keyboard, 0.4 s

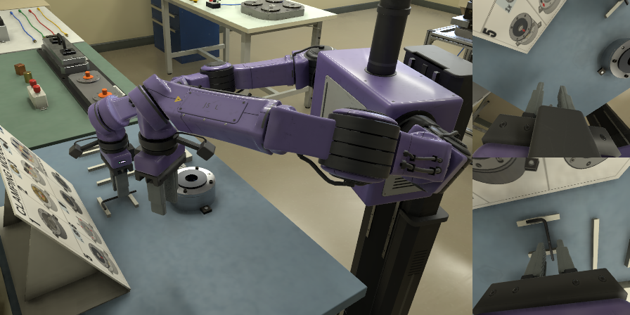R -281 647 872, 0 100 0, -55 0 83, 24. L -127 508 644, 0 100 0, 42 0 91, 30. Base. Camera 680, 1 53 85, 100 -2 0

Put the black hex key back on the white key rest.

R> d15 r64 w64
